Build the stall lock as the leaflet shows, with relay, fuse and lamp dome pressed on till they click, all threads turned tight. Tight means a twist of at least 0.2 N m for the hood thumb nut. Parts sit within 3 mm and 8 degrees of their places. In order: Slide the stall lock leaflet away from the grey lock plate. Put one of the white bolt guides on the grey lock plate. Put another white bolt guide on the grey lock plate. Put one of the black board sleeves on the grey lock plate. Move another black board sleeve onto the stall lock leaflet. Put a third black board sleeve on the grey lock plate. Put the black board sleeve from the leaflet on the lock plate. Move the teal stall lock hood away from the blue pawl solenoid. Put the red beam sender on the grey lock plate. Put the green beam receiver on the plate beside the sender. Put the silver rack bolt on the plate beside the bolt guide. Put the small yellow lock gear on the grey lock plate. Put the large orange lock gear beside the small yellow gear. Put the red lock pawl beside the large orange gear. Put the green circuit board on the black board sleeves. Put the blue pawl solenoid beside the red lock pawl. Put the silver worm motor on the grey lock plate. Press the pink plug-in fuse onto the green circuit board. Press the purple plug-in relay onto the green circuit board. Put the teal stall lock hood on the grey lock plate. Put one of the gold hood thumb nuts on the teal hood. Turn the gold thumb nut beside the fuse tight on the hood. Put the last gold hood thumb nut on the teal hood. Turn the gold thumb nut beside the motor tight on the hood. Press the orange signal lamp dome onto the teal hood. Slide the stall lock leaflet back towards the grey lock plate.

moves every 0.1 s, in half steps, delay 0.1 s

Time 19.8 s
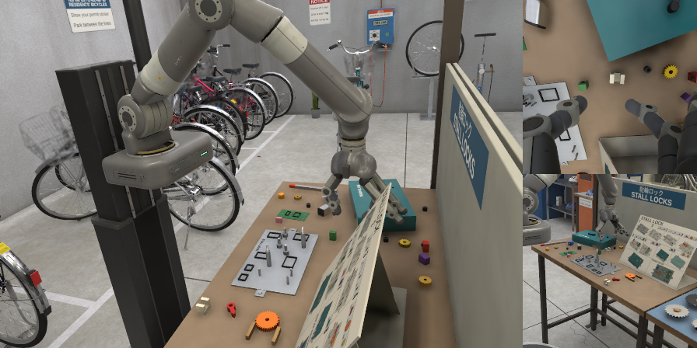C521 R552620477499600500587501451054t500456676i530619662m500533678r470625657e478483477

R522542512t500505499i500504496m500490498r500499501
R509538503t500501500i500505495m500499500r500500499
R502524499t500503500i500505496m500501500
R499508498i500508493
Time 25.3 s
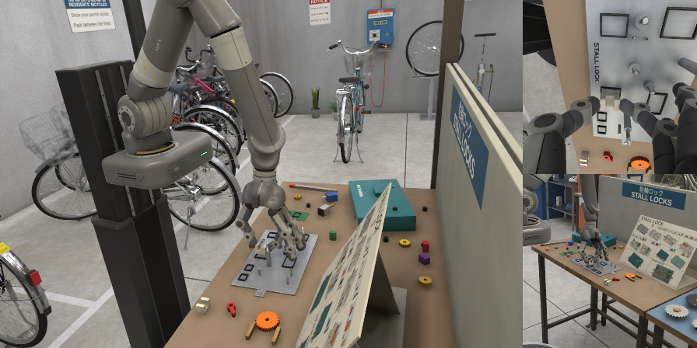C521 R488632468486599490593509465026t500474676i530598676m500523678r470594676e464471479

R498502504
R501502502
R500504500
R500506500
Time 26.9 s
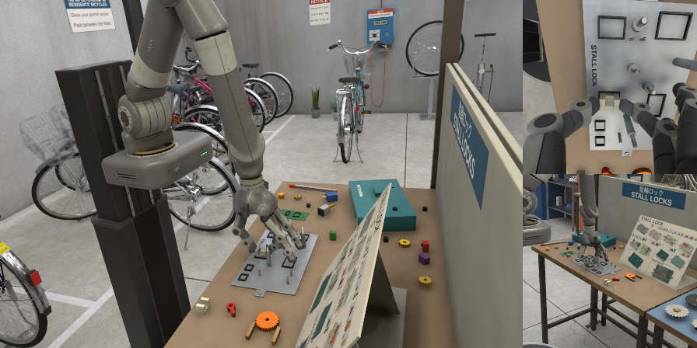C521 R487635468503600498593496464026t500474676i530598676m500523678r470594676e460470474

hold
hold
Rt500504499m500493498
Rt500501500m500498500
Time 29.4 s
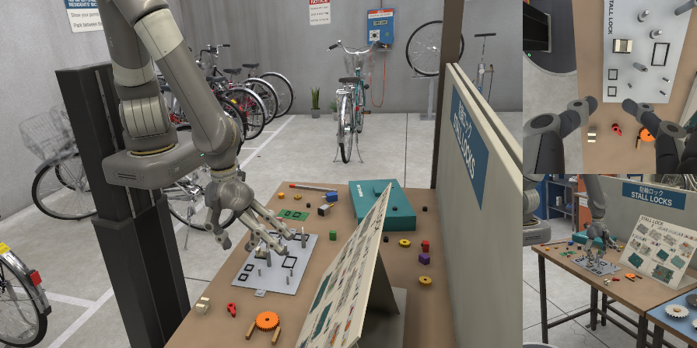C521 R473619447504600502593497464036t500470676i530624657m500529678r470625657e428463466

R434500409504500502500
R438504416
R452522433501500502500
R469538456501500502500
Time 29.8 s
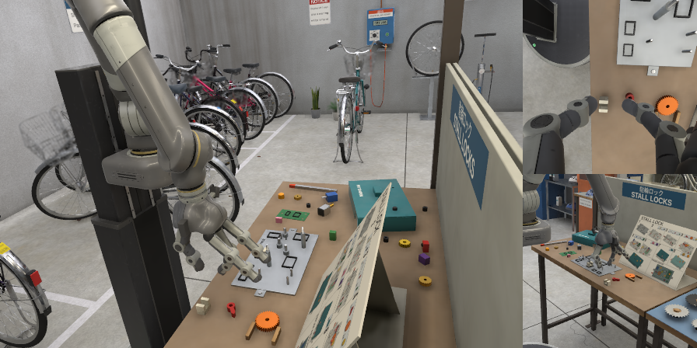C521 R458619427503600506593499464036t500470676i530624657m500529678r470625657e416467458

R486546478
R497542495
R499526503
R501508502
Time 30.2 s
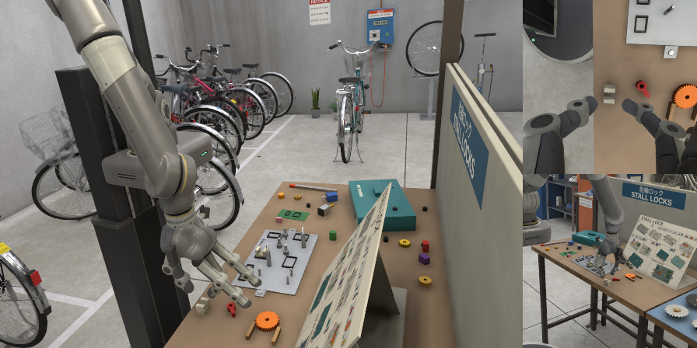C521 R454628421503600507593500465036t500470676i530624657m500529678r470625657e415474449

hold
hold
R500508500t500504500m500496500
R499518498500502500500t500508498i500498502m500487496r500498502
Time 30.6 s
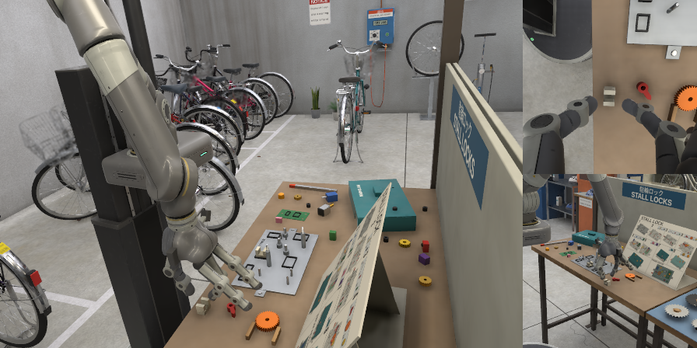C521 R454629421502600506593500464036t500470676i530624657m500529678r470625657e416474449

R499522498t500503500i500501500m500497500r500499500
R500522500t500510497i500498502m500485495r500498501
R500520500t500499501i500501499m500504502r500501499
R502516499r500505496
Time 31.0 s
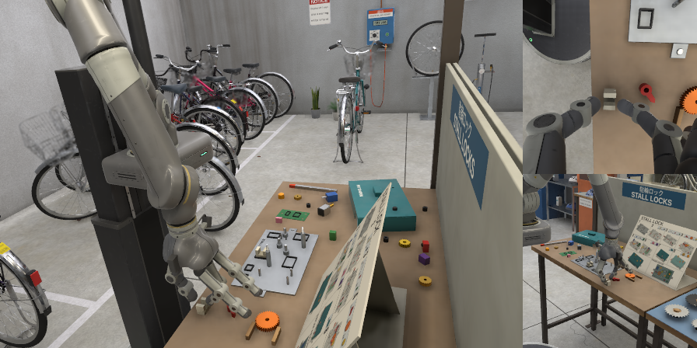C521 R454634421502600507593500464022t500475675i530624657m500520677r470621660e418477446

Rr500505496
R500502500r500503497
hold
Rr500501499
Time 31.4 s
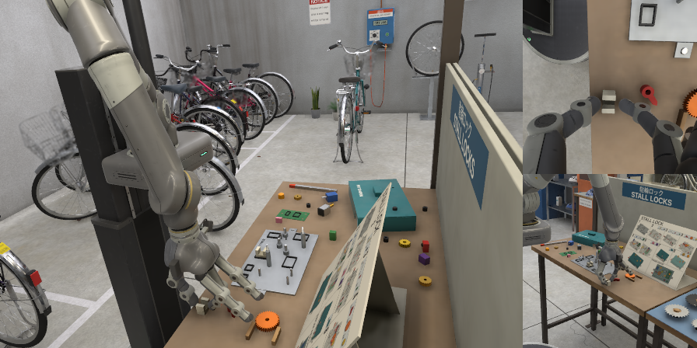C521 R454636421502600506593500464027t500474676i530625657m500524678r470624658e419478444

Rt500504500m500495500
Rt500505500
Rt500505500m500495500
Rt500505500m500494500
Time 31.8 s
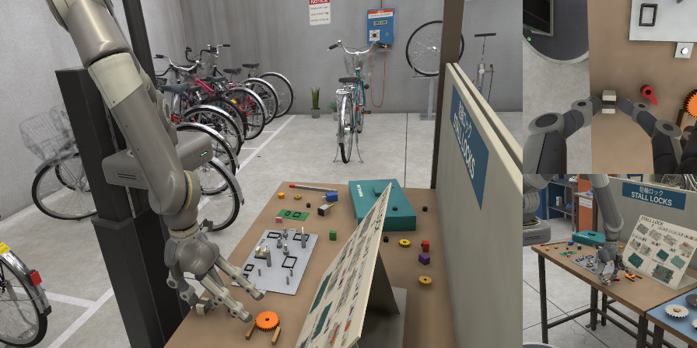C521 R454636421502600506593500464022t500476676i530625657m500521678r470623659e419478444

Rt500505500m500495500
Rt500505500m500494500
Rt500501500m500497499
Rt500503498i500496503m500493497r500499500
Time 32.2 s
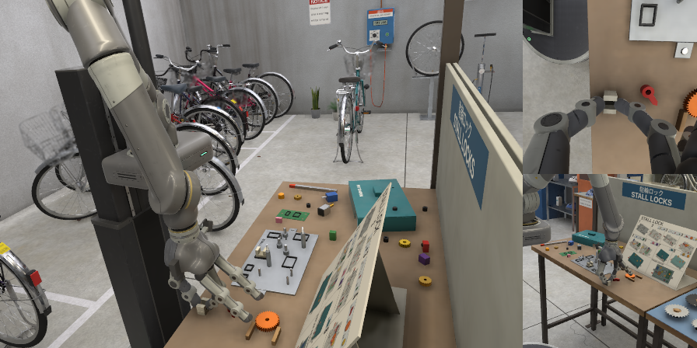C521 R454636421502600506593500464013t500481676i530625657m500517679r470623659e419478444

Rt500505498i500493506m500491496r500495504
Rt500507498i500493506m500490497r500492506
R501494502498500501500i500492506m500491497r500494505
R509470506488494503500t500506498i500492506r500497503
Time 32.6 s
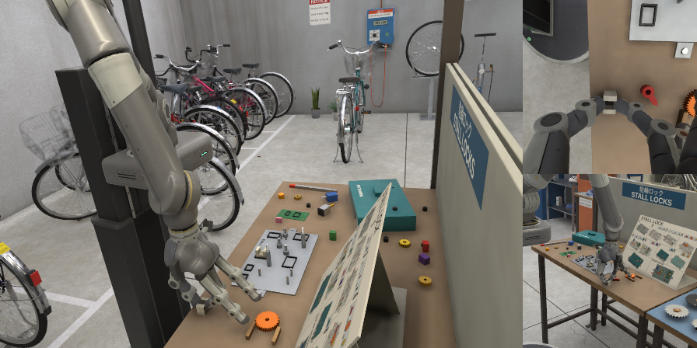C521 R454636421502600506593500464012t500481676i530618662m500516678r470613667e419478444

R517446515480484506500i500492506r500499501
R533438548488464500500i500492505m500490496e510446567
R544442579504446495500t500504498i500492505m500493497r500499501e466462546
R547448587518438491500i500493504m500492497r500501499e446480523
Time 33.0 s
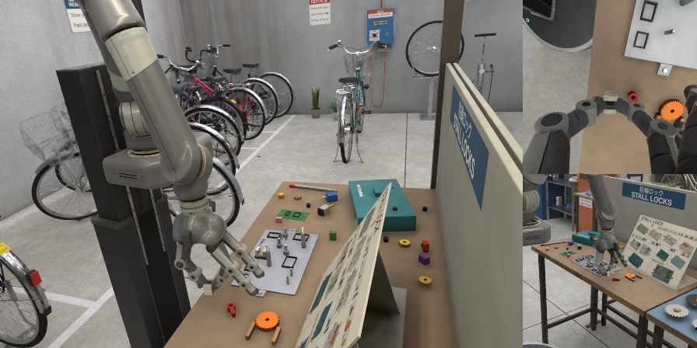C521 R459625428502600498598498483012t500481676i530608669m500516678r470611668e423469456

R552454588524436489500t500505498i500493504m500491497e446494504
R561476594512426490500t500506498i500493504m500490496r500499500e480500499
R564504599495416489500i500493503
R562522603488420489500i500494503r500501499e550502501
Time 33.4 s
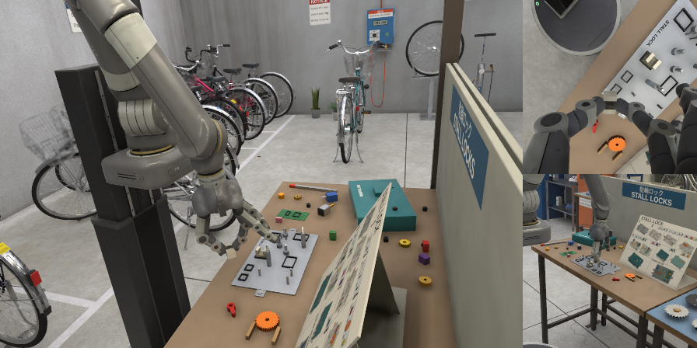C521 R471618448506599509593491535012t500481676i530600674m500516678r470606671e416466460

R558528601488430489500e558510493
R554530594489440490500e563516487
R551530589492450491500e567522485
R551528589496456493500e571526488
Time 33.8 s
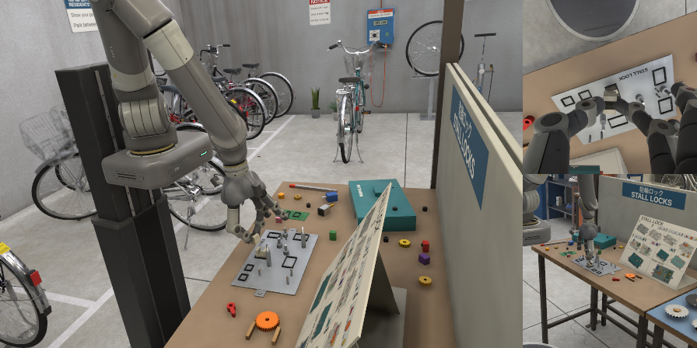C521 R484624470510599503563491577012t500481676i530596676m500516678r470603673e429467459

R552528590498456494500e578530492
R547528579503462498500
R536524560512474504500
R524516537513486506500
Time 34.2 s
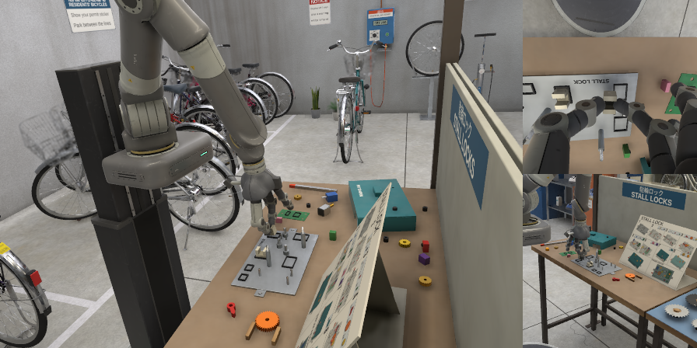C521 R494630488510599507537490593012t500481676i530596676m500516678r470603673e446474457

R509508513509494503500
hold
hold
hold
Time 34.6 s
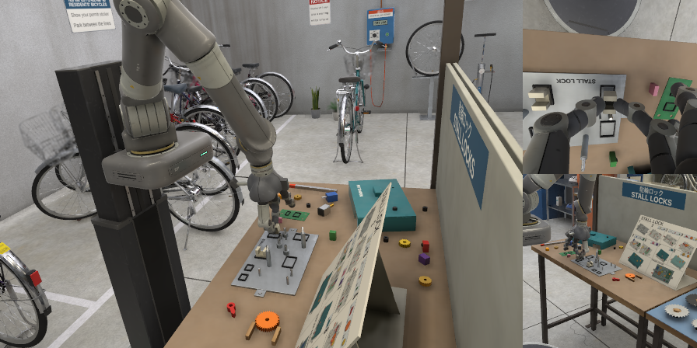C521 R496632492507599513533486593012t500481676i530596676m500516678r470603673e448480451

R500500500
R500500500502502499500
R497502499502504499500
R496504498502504499500
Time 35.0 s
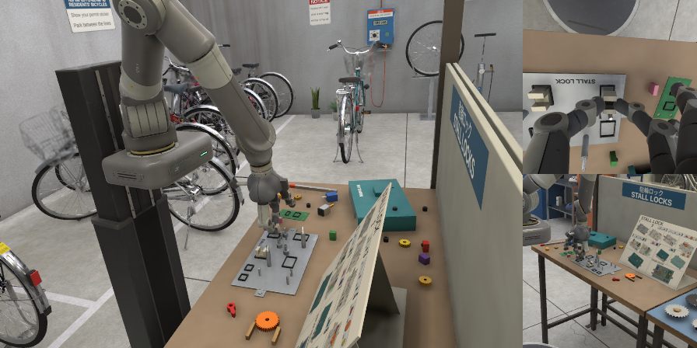C521 R496632492508599513534485593012t500481676i530596676m500516678r470603673e448480450

R499504498
R500504500
R500504500
R499504498
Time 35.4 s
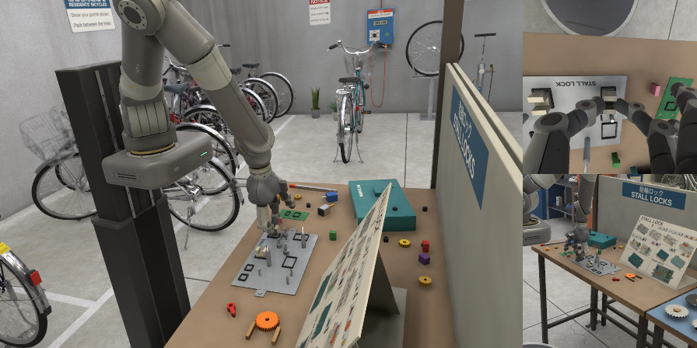C521 R496633492508599514535484592012t500481676i530596676m500516678r470603673e448481450

R496504498
R496502498
R497502499497500502500
R500502500494500506500
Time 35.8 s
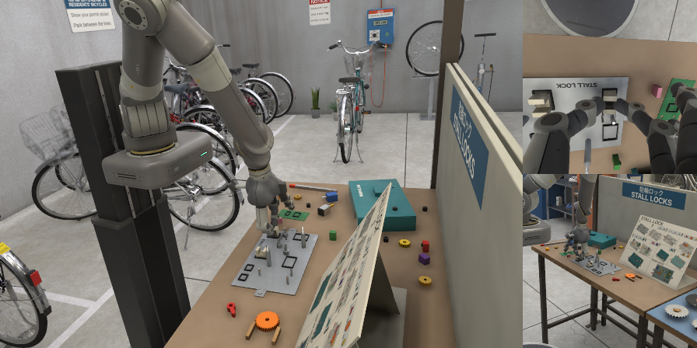C521 R495634491508599514535484592012t500481676i530596676m500516678r470603673e449481450

R504502502492500510500m500492497r500505497
R505504504490500514500t500503499i500503498m500495498r500507495
R505504504490500514500i500508496r500509494
R507504503492500513500i500510495r500509494
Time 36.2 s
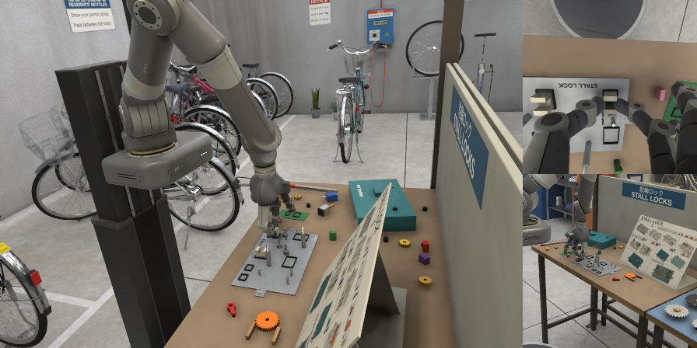C521 R495634492500600507536493593012t500481676i530597675m500516678r470606672e454482453

R504502502494500509500i500510495r500509494
R504502502496500505500
Ri500505497r500504497
hold
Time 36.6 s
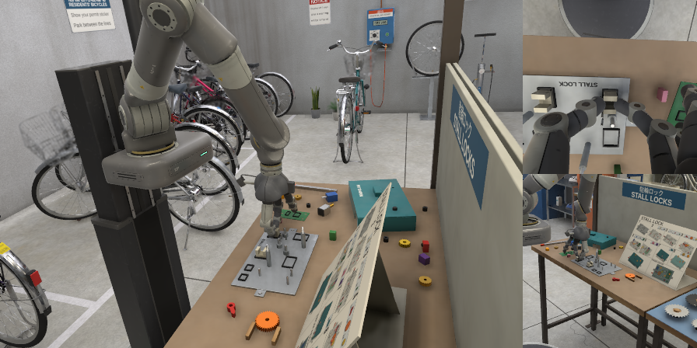C521 R496635492495600503536499593012t500481676i530607670m500516678r470613667e459483455

hold
Rt500502499i500500499m500497499r500501500
Rt500501500i500499501m500499500r500498501
Rt500499500m500501500
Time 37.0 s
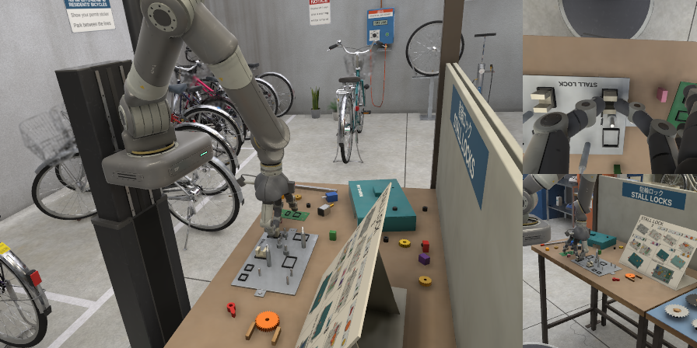C521 R496635492495600503536499593012t500481676i530609669m500516678r470615665e459483455

Rt500497500m500503500r500498501
R500500500t500496500m500504500r500497502
Rt500494500i500503498m500506500r500501500
Rt500496500i500509493r500506496
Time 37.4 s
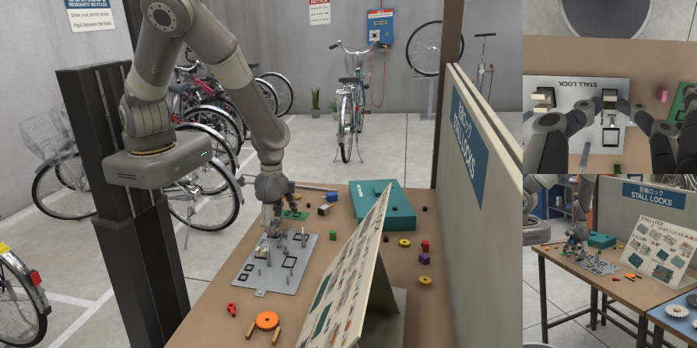C521 R496635492495600503536499593018t500478676i530609670m500520678r470612667e459483455

Ri500512491r500510492
Ri500511491
Ri500508493
Ri500505496r500505496
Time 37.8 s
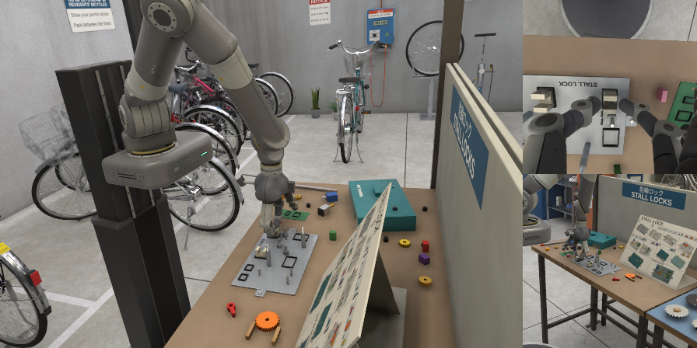C521 R496635492495600503536499593025t500475676i530620661m500523678r470619662e459483455

R500498500
R500494500r500505496
R500488500
R498478501
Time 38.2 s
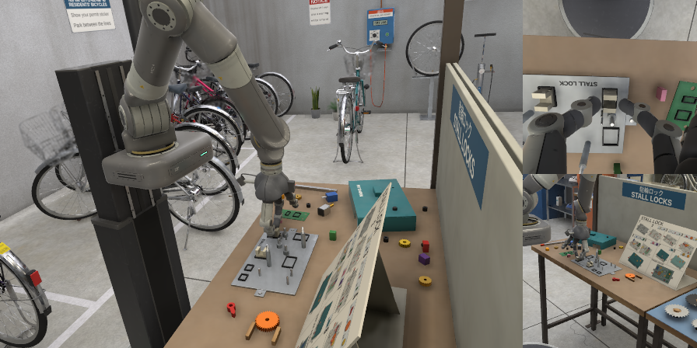C521 R496634492495600503536499593026t500475676i530625657m500523678r470624658e459483455

R501462504498498501500
R515458523500490500500i500500499r500502498
R541474557499478498500
R563490586498468497500i500501499e562518529
